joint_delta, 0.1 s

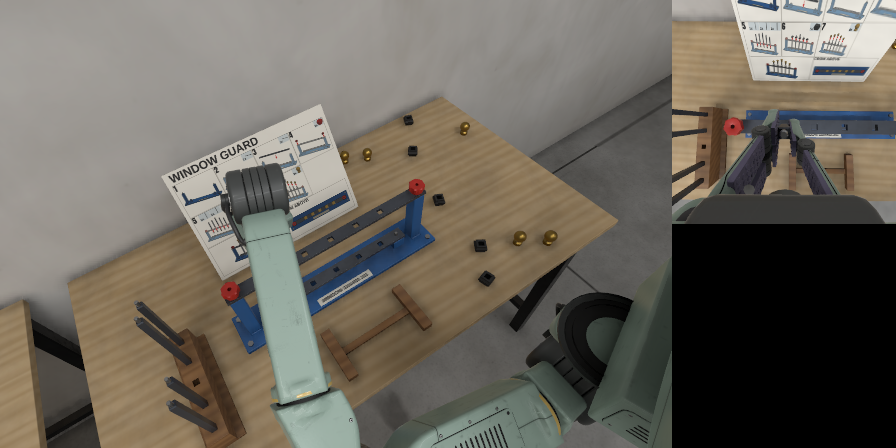R joints -69 101 63 101 81 90 163, 757 108 289, 40 -14 -91, -34 -94 0, 11. Torso joints 595. Base. Camera 350 318 874, 43 -42 -80, -78 -62 -9

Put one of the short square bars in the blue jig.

R489471527533526477493489 B500500500
